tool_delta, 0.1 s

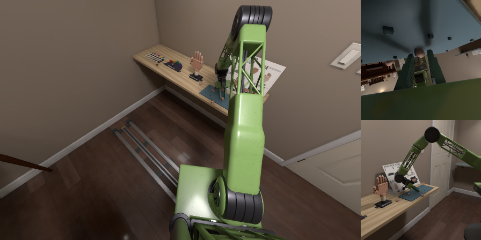R 350 703 711, 9 64 -77, 100 -8 5, 29. Base. Camera 725, 0 82 58, 100 0 0

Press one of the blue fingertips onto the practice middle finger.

R502500502 B500500500
